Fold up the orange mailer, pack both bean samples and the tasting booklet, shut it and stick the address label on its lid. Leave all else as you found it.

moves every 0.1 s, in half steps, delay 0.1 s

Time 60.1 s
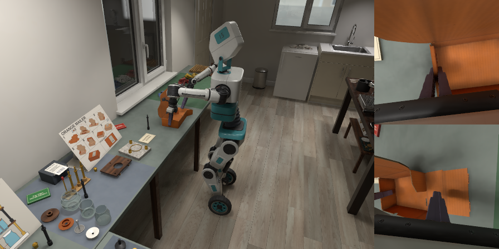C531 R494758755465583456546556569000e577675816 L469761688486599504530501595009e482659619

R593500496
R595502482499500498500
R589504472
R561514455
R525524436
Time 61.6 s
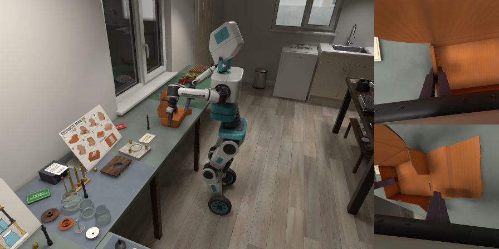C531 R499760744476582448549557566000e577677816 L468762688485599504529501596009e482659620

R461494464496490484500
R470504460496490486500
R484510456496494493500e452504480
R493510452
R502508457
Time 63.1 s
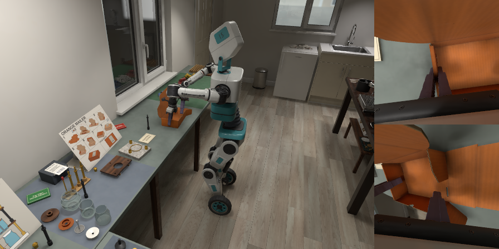C531 R492759735489582443549554568000e559679810 L468762688485599504529501596009e482659620

R520496554505510512500
R529494565
R527490581501502502500
R522494581504498499500
R514500573509496496500e523482507
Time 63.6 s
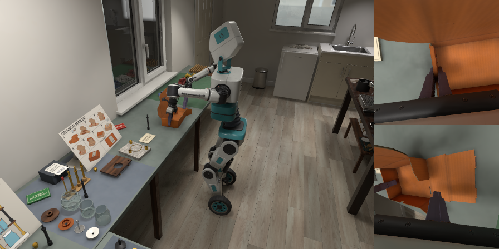C531 R498757752481582446549555567000e574677815 L468762688485599504529501596009e482659620

R507506554519492493500e498484501
R501508538528488491500e478486498
R499510531531488492500 Le499510504
R499508531531488492500
R499508531532488491500
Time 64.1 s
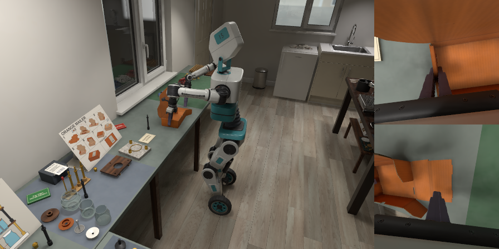C531 R499758765490593464545537582000e573673816 L468762688485599504529501596009e482659620

R497510532532488491500
R495508532531488492500
R495508532531488492500
R495508532531488492500
R498512529529488492500
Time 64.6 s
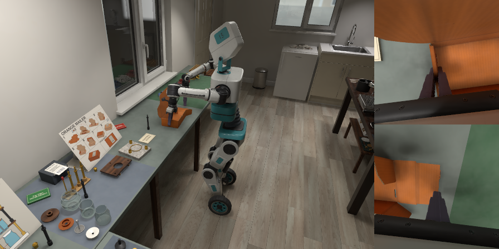C531 R499760773499600493536507593000e563670812 L468762688485599504529501596009e482659620

R496526522521492493500
R496538513511496497500
R498530508506498500500
hold
hold
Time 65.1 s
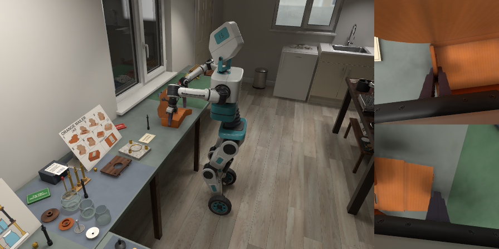C531 R498766778502600507531493595000e556671809 L468762688485599504529501596009e482658620

hold
R489508503498498499500
R480514503
R482512491500498500500
R487504480
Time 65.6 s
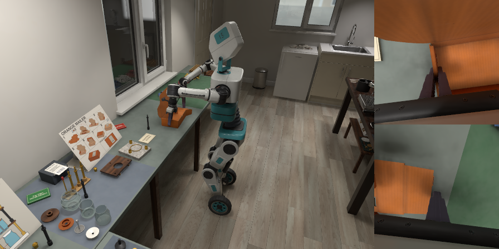C531 R496767777502600507530493595000e554672808 L468762688485599504529501596009e482659620

R490504483
R493502488
R495492488
R493482488
R494472486
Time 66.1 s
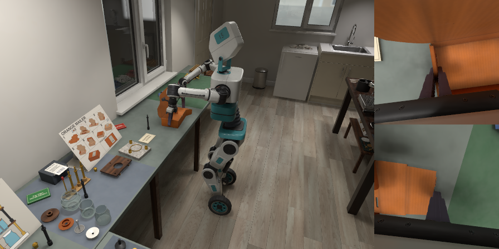C531 R496766777503600508530491595000e553671808 L468762688485599504529501596009e482659620

R492468483
R492464479493500502500
R490462478489500503500
R488464476482500505500
R489468474477500508500
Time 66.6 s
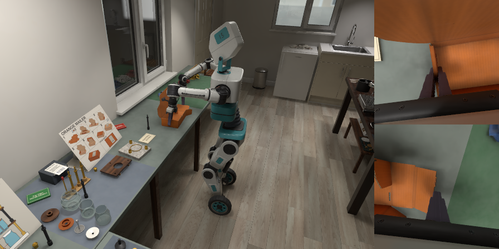C531 R495757773502600504529496595000e554668808 L468762688485599504529501596009e482659620

R487476471474500509500
R486486469472500509500
R485496464470500510500
R484506462469500512500
R485520464472500511500
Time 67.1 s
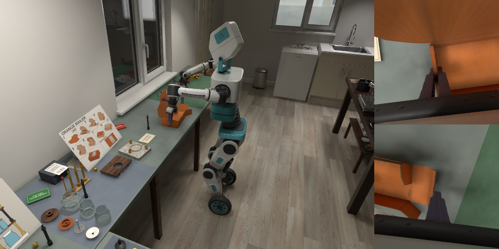C531 R492752764493597477528524593000e562670812 L468762688485599504529501596009e482659620

R489534472477502506500
R492544483491502502500
R496548493505500497500e481506493
R499550496511500497500
R497546495511500497500
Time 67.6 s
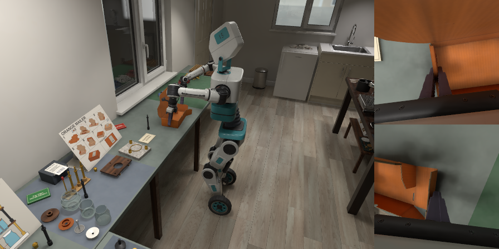C531 R490762761491595471528530591000e561674811 L468762688485599504529501596009e482659620

R496532486507500496500
R490510483504500499500
R492492483499500502500
R491480481495500503500
R490472476492500506500
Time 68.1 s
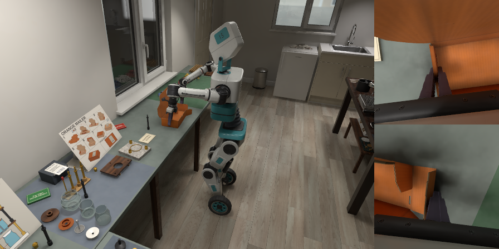C531 R490766759493597476529525592000e557675809 L468762688485599504529501596009e482659620

R489470472492502512500
R486468463491504518500
R482468453491504518500
R480472446494504515500
R480480440494502513500
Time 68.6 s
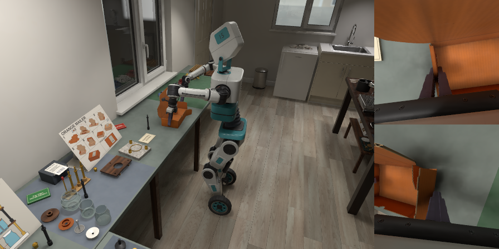C531 R489756754481594472528532590000e562673812 L468762688485599504529501596009e482659620

R478492439
R482504449
R487496473
hold
R497498497
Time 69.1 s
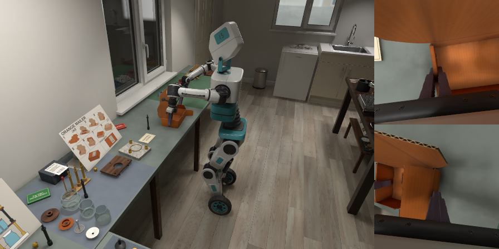C531 R485754743477593471527535590000e556673809 L468762688485599504529501596009e482659620

hold
hold
hold
hold
R498498501496502501530
